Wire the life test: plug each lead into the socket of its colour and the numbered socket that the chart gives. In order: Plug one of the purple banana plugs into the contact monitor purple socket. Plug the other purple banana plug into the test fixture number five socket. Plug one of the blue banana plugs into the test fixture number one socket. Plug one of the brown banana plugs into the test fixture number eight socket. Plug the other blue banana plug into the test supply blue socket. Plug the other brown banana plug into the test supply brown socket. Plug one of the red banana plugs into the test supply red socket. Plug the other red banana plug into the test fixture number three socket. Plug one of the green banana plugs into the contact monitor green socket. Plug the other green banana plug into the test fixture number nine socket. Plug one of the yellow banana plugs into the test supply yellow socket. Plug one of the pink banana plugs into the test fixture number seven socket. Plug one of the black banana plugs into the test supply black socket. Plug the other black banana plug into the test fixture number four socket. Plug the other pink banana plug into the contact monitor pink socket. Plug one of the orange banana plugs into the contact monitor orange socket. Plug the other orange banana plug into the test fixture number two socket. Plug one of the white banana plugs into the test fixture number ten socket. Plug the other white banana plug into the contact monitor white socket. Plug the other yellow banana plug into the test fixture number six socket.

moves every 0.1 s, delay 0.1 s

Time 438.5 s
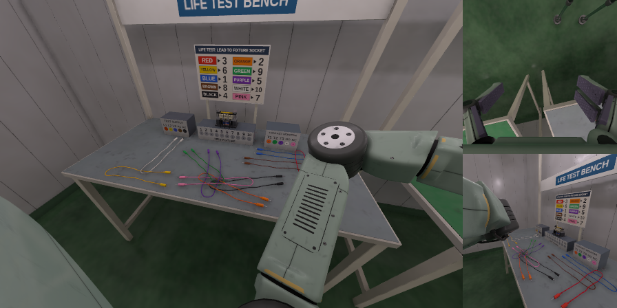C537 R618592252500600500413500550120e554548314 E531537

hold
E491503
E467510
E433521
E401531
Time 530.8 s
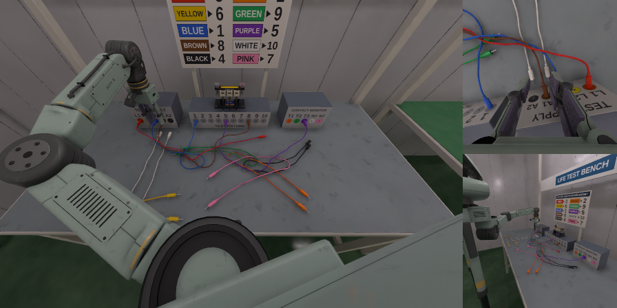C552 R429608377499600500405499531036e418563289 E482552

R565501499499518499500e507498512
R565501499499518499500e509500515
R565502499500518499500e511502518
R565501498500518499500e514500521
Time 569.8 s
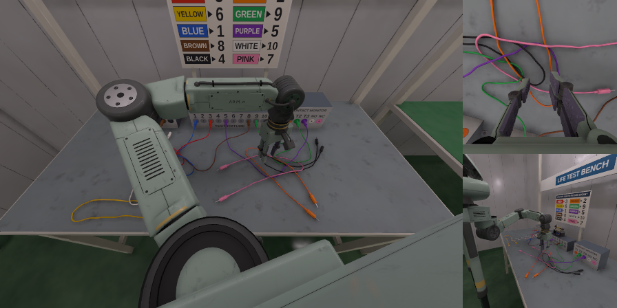C552 R536616339500600500407500462036e448553319 E482552

R499503500500504500484
R498508499500508500500
R497517499500510500500
R498523498500509500500
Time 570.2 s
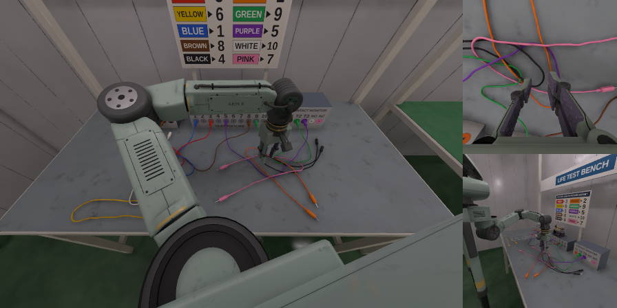C552 R535620339500600500404500471023e447556319 E482552

R499522499
R500515500500502500500
R500508500
R500502500500500500480
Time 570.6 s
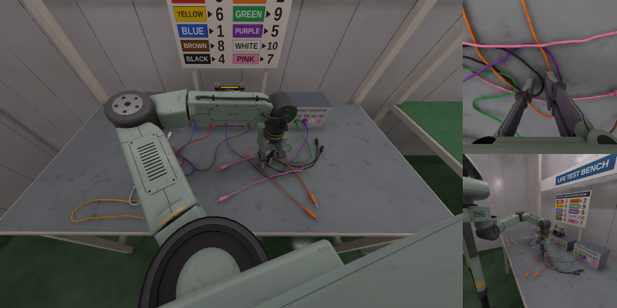C552 R535627338500600500403500476020e447559320 E482552

hold
hold
hold
hold
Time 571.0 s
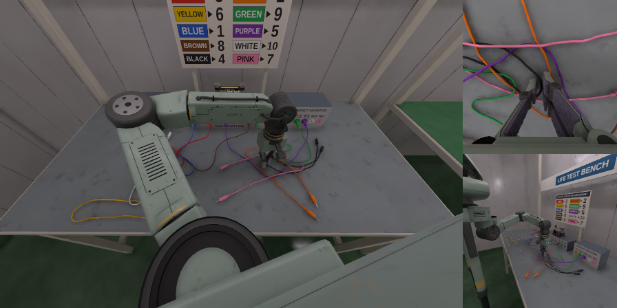C552 R535627338500600500403500476003e447560320 E482552

hold
hold
R500501500
hold
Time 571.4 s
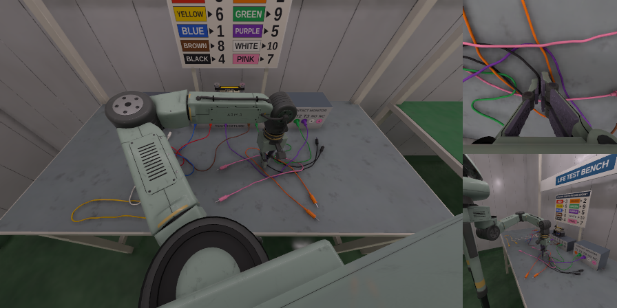C552 R535627338500600500403500476002e447560320 E482552

R500500500
hold
R499499500
R493497498e494496495
R485494496e486495489
R476491494e477495482
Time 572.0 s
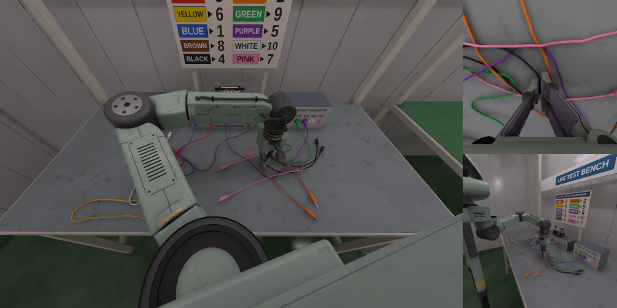C552 R533626338500600500403500476002e444559318 E482552

R470490493e472496477
R468490492e472497475
R467491492e472498473
R466493492e473498471
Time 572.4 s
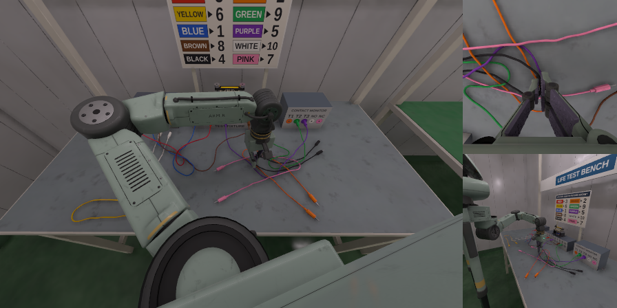C552 R522623335500600500403500476002e435558310 E482552

R466494492
R466495492
R466495491
R465496491
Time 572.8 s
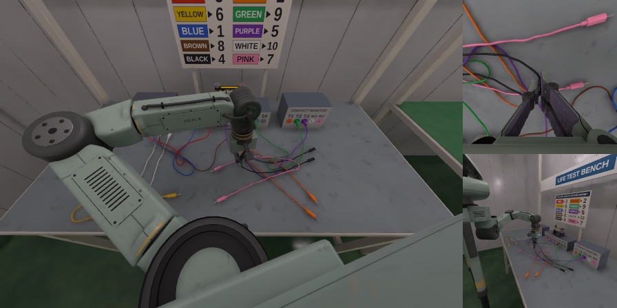C552 R508620331500600500403500476002e424558297 E482552

R466497491
R466498491e482504465
R466497491e483503463
R465497491e485503462
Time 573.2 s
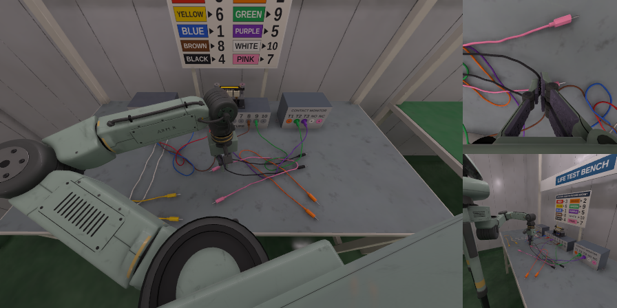C552 R493618327500600500403500476002e415560282 E482552

R466499492e487506464
R465500492e489507464
R466501493e491507465
R465502493e493507465
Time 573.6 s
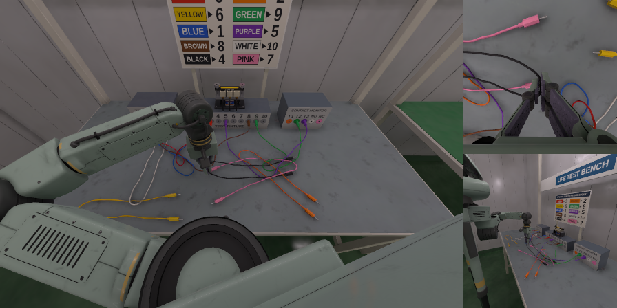C552 R478618324500600500403500476002e409563265 E482552

R466502494e494508467
R465502494e496507468
R465503495e497508470
R464504494e499507471
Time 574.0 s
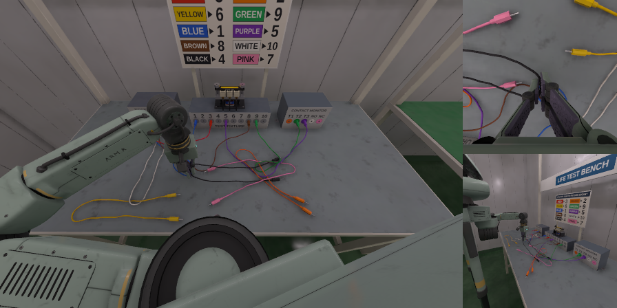C552 R463619321500600500403500476002e407567251 E482552

R465503494
R466503494
R466504494
R466506494
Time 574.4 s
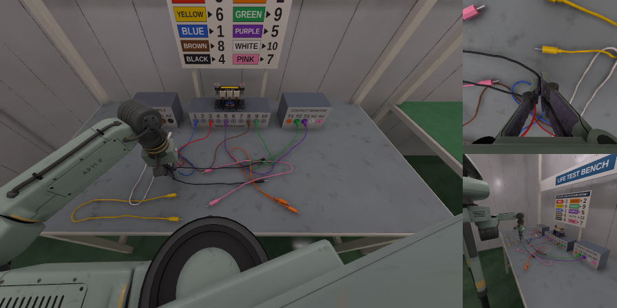C552 R448620318500600500403500476002e407570239 E482552

R468509494e502507480
R475512496e502505486
R483512497
R492507499
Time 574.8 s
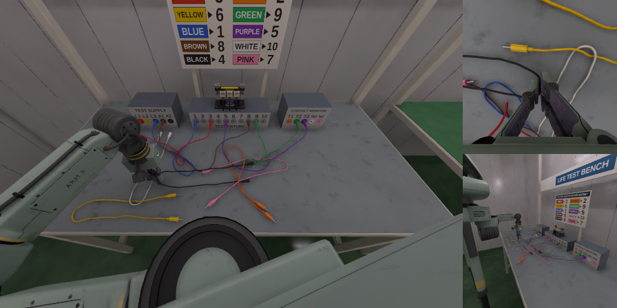C552 R434625316500600500403500476002e408574230 E482552

R497502500500500500500
hold
hold
R503491501
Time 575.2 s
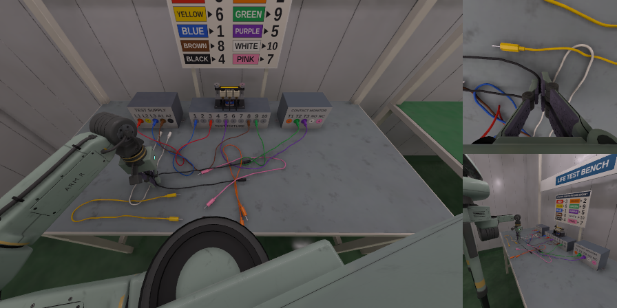C552 R433626316500600500403500476002e408574230 E482552

R505481502501500500500
R509467504502500501500
R512457505e500476507
R515452506502500500500e504461508
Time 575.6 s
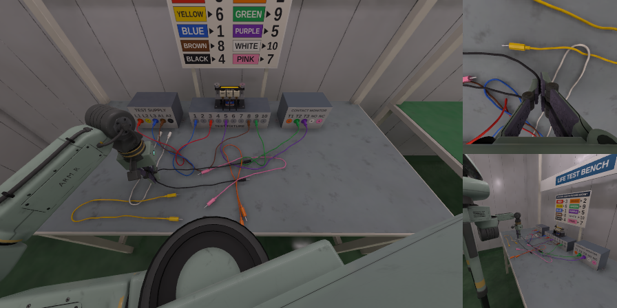C552 R436615317499600502403500476002e408568232 E482552

R517452506502500500500e507455506
R521453507502500500500e507461508
R524455508503500500500e507469512
R526457508503500500500
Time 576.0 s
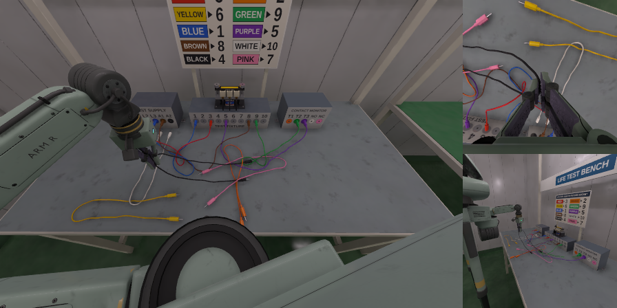C552 R442597319499600504403500476002e410554235 E482552

R529458508503500500500
R531462509503500500500e506481523
R533462509503500501500e508479525
R533461509503500501500e511475523
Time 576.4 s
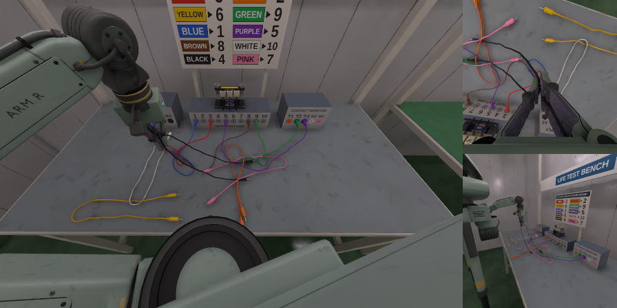C552 R455579323498600509403500476002e413544242 E482552

R531460508503500500500e514473519
R526458508504500500500e515474515
R522454507504500501500e513479518
R516453505504500501500
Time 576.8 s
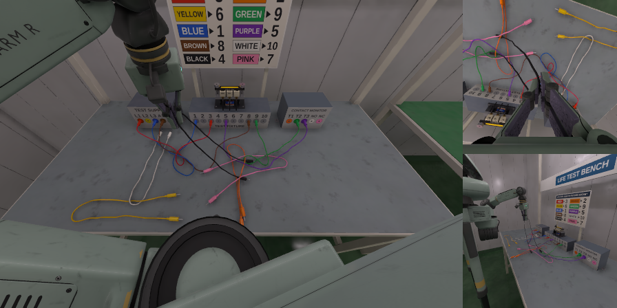C552 R468562326496599514403500476002e418532251 E482552

R512454505504500500500e511486518
R508464504503500500500e506495519
R505475503502500501500e505497515
R501488501e503497506
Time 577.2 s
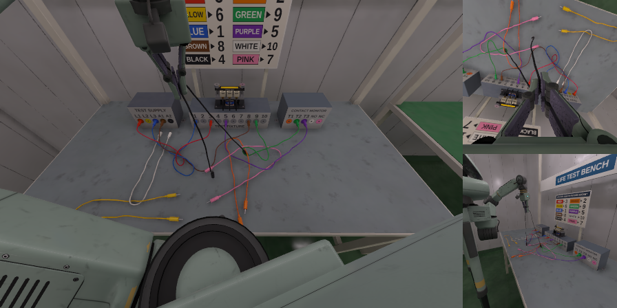C552 R474542329496598519403501476002e423526260 E482552

R500496500
hold
hold
hold
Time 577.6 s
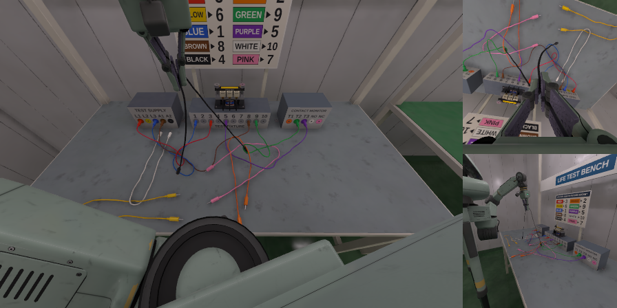C552 R474540329495598520403500476002e424526260 E482552

hold
hold
hold
hold
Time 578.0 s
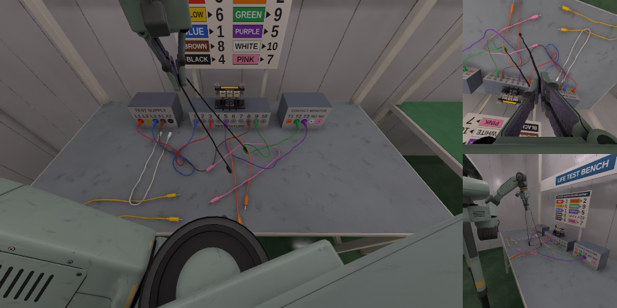C552 R474540329495598520403500476002e424526260 E482552

hold
hold
hold
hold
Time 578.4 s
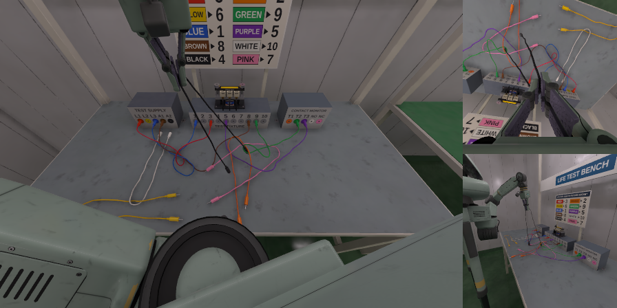C552 R474540329495598520403500476002e424526260 E482552

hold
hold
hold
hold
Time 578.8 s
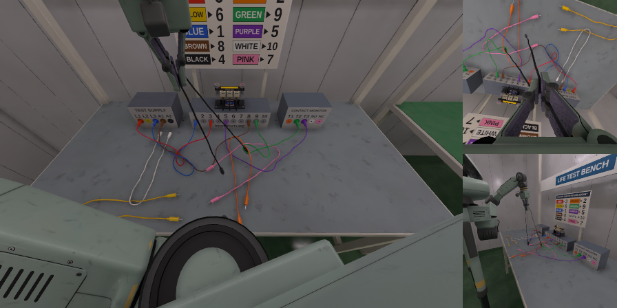C552 R474540329495598520403500476002e424526260 E482552

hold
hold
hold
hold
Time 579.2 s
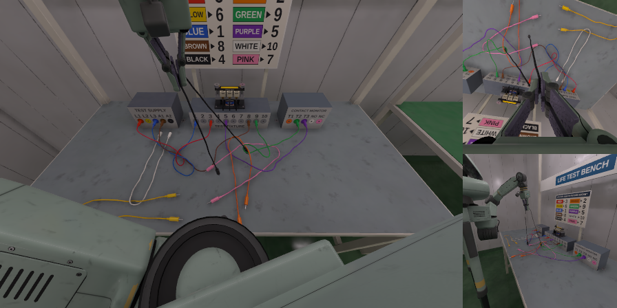C552 R474540329495598520403500476002e424526260 E482552

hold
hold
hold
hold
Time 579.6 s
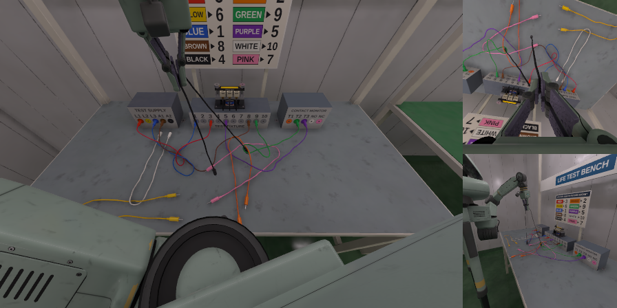C552 R474540329495598520403500476002e424526260 E482552

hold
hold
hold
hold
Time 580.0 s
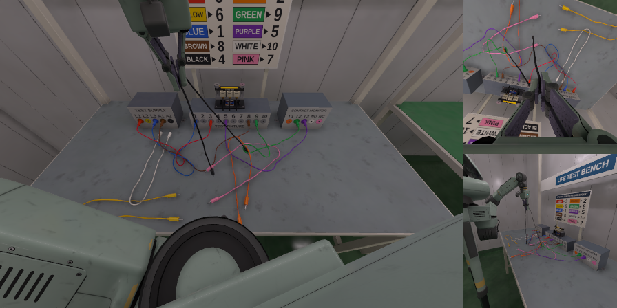C552 R474540329495598520403500476002e424526260 E482552

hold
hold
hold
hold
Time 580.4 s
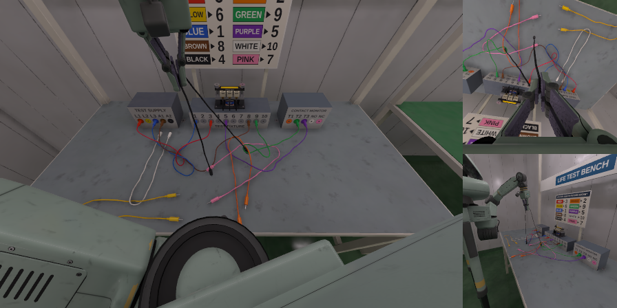C552 R474540329495598520403500476002e424526260 E482552

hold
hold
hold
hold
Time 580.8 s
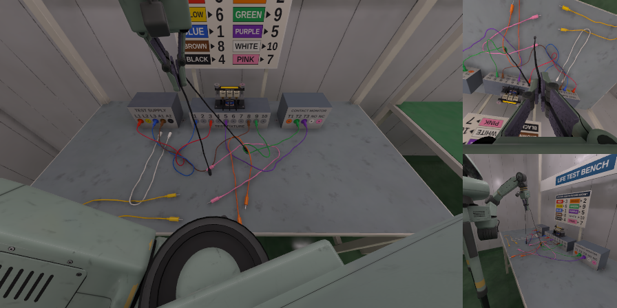C552 R474540329495598520403500476002e424526260 E482552

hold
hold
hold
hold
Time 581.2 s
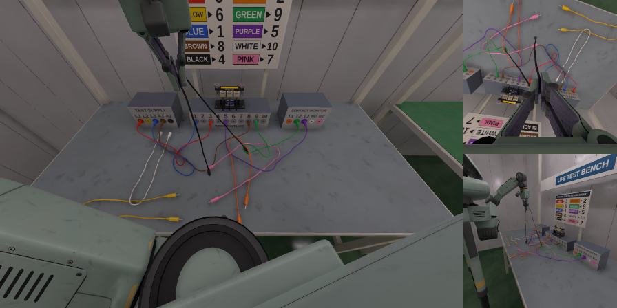C552 R474540329495598520403500476002e424526260 E482552

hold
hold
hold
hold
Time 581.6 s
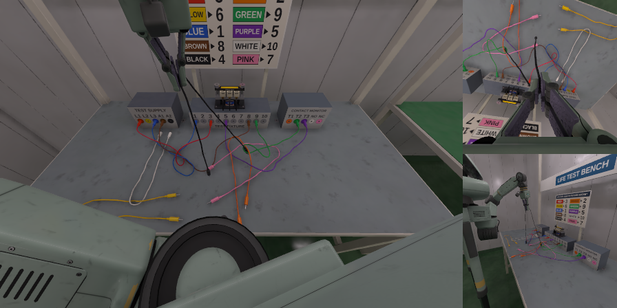C552 R474540329495598520403500476002e424526260 E482552

R506498502501501500500
R514496503502503500500
R527492506504505501500
R536490508505507501500
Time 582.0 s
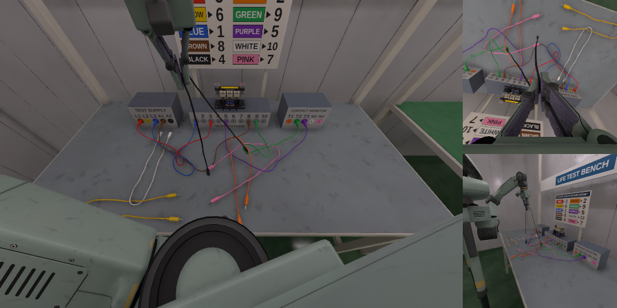C552 R477539329495598521403500478002e424525262 E482552

R542489510506508501500e514494529
R543489510506508500500e514500538
R542491509505508500500e515502540
R544492508505509500500e519501541
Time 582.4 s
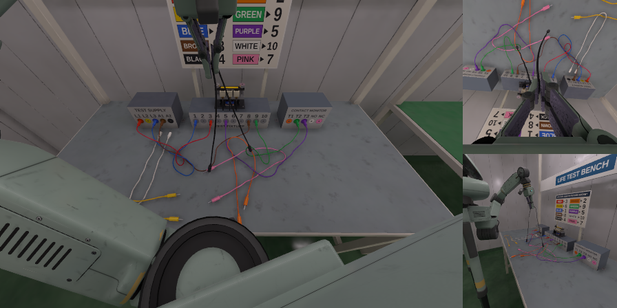C552 R496534334497595530401500490002e432522277 E482552

R544493507505508500500e522501539
R544494506504508499500e525502537
R545496505503508499500e527502536
R545498505503507499500e529501534
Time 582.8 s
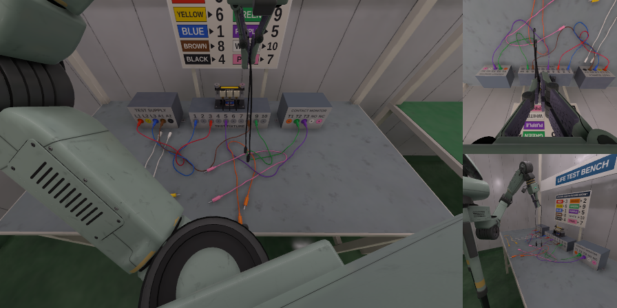C552 R515531337501593536400500502002e443522294 E482552

R545499504503507500500e531501532
R544500503502507500500e533502528
R544500502502507499500e534502525
R543500502502507499500e533502522
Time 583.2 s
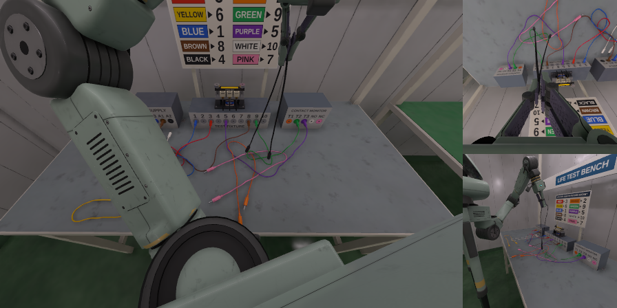C552 R532531338504592538401499511002e454522304 E482552

R533499502502505499500e525501516
R520500501501503499500e515501510
R509500500
hold
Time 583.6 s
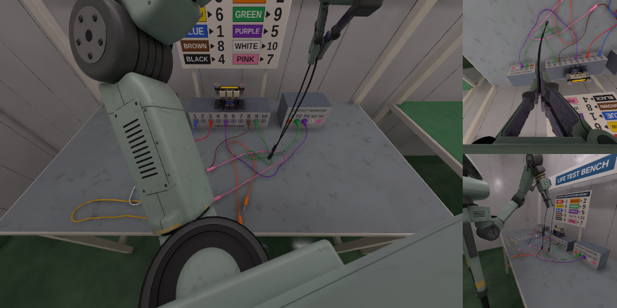C552 R546531339507591540402500518002e465523311 E482552

R500500500500501500500
hold
hold
hold
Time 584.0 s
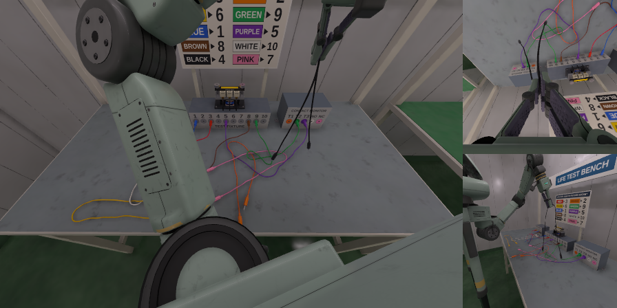C552 R547531339508591540402500519002e465523312 E482552

hold
hold
hold
hold
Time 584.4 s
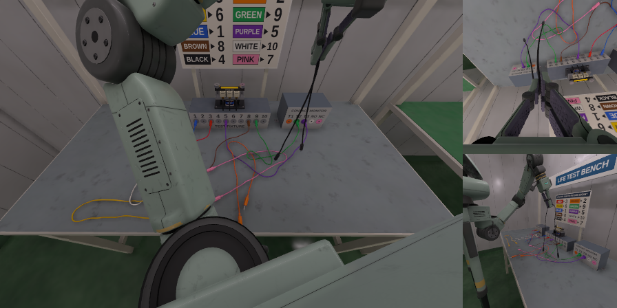C552 R547531339508591540402500519002e465523311 E482552

hold
hold
hold
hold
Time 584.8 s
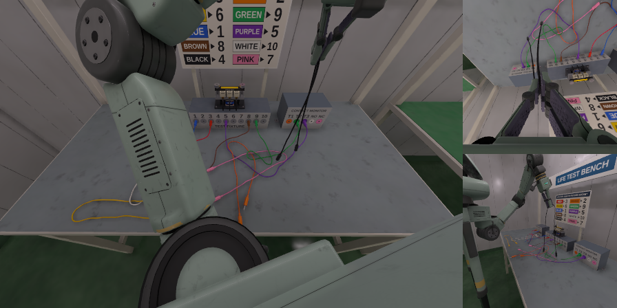C552 R547531339508591540402500519002e465523311 E482552

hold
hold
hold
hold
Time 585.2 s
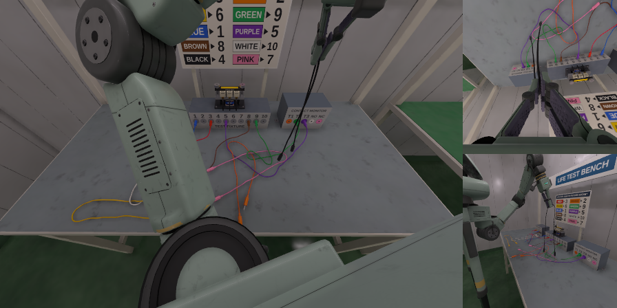C552 R547531339508591540402500519002e465523311 E482552

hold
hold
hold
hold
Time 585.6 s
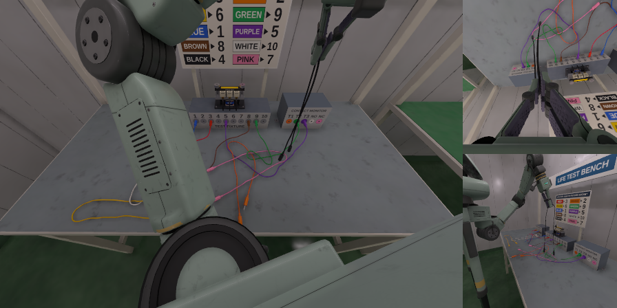C552 R547531339508591540402500519002e465523311 E482552

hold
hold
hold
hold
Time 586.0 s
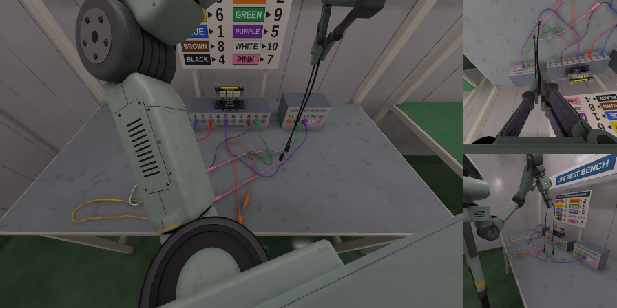C552 R547531339508591540402500519002e465523311 E482552

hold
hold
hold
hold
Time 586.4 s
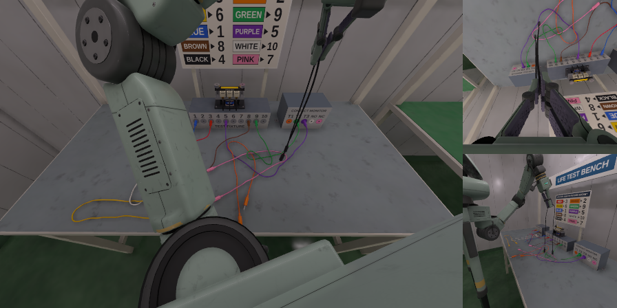C552 R547531339508591540402500519002e465523311 E482552

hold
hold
R505501494
R513503487500501500500e509500504
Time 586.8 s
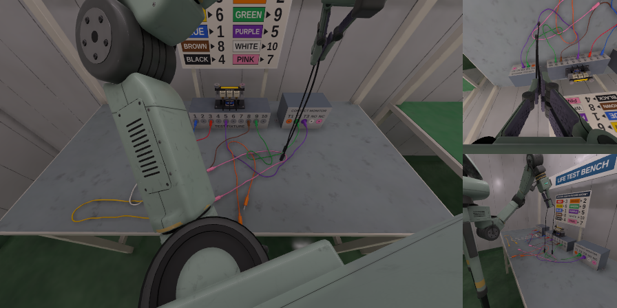C552 R547531339508591540402500519002e465523311 E482552

R524507475500503500500e519501508
R532510465499504500500e527501511
R536512460498505501500e534500511
R538513458498505501500e538500511
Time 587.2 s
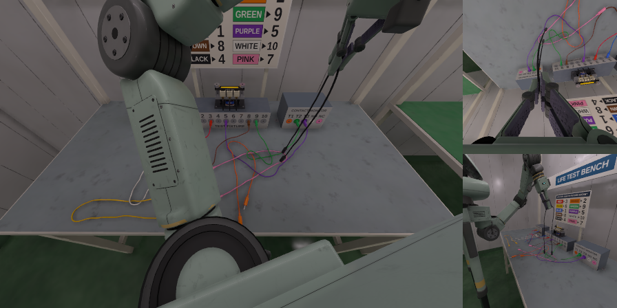C552 R556534329509592539403500523002e473523314 E482552

R535517460497504500500e535501508
R528522464496503500500e528503507
R512528477494501501500
R497532489493498502500
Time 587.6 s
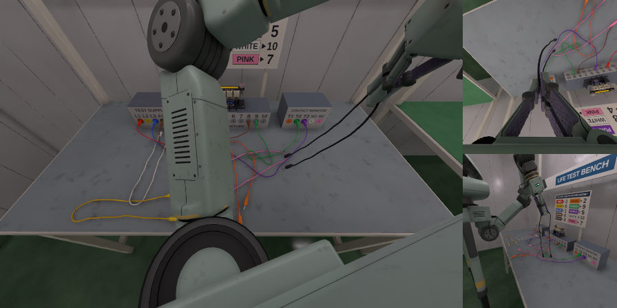C552 R570541313510593535404500528002e487523318 E482552

R483534499492496501500
R474532504493495501500
R464529506494495502500
R456528507494495502500
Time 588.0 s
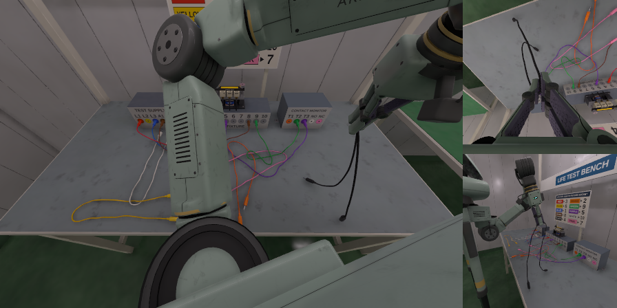C552 R565555310507596527403501524002e482531322 E482552

R452526508495494501500e447517492
R449525509495494501500e442514484
R448524508495494502500e440511476
R448525508495494502500e443513472
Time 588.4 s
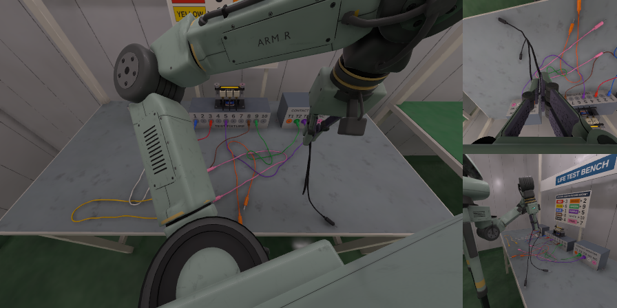C552 R545567314504598520401501515002e460540320 E482552

R447527508496494501500e443512464
R450527507496494500500e447511459
R451528507496494501500e452512457
R450530506495495501500e456511451
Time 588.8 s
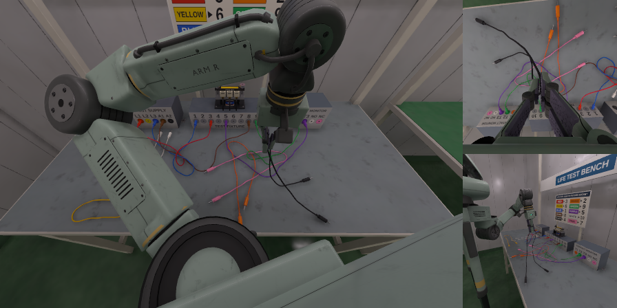C552 R523578317502599514400501507002e436545305 E482552

R452531505496495501500e462515454
R451534504496495501500e466513450
R453535504497495500500e472518454
R455535504497495500500e476525460
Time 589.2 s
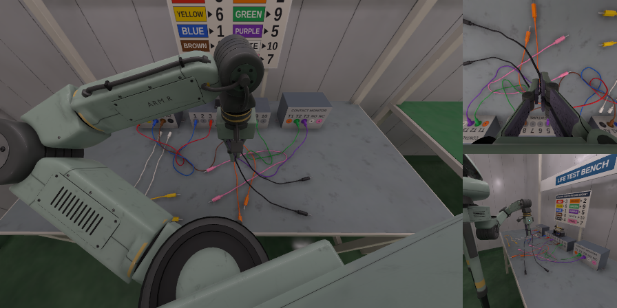C552 R502592319500600507400500499002e419551284 E482552

R455536503497496501500
R457536502497496501500
R461535500498496501500
R466534499499496501500
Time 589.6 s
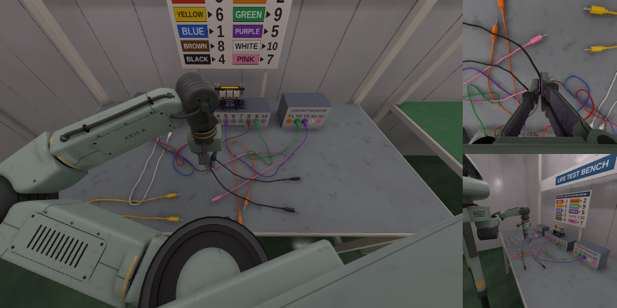C552 R482608320501600502400501493002e409564268 E482552

R470533498499496501500
R474531497499497500500e496519474
R480524496500498500500
R487517497
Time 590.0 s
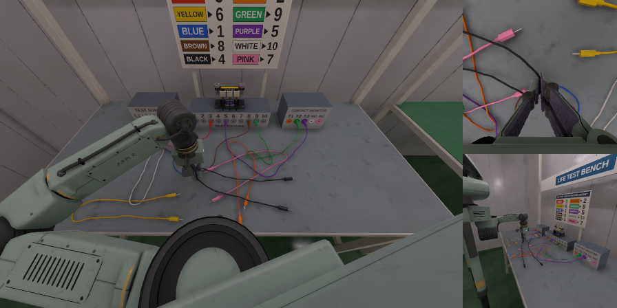C552 R469622319501600500401501487002e406575255 E482552

R494509498
hold
hold
hold
